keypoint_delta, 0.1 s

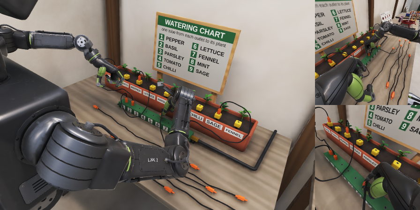R 72 597 819, -41 91 6, 25 5 97, 2, tips 15 33 124, 16 55 125, 6 45 63, -10 43 56, -22 42 50. L -169 475 816, 11 85 -51, -95 -7 -32, 26, tips 17 -18 107, 16 -75 108, 6 -44 74, -10 -40 66, -22 -39 60. Base. Camera 664, 4 56 83, 100 -8 0

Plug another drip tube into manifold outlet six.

R499506500501500503499500494t503521492i504481492m500500501r500500500l500500500 L500500500t499501500i500499500m500500500r500500500l500500500 B500500500
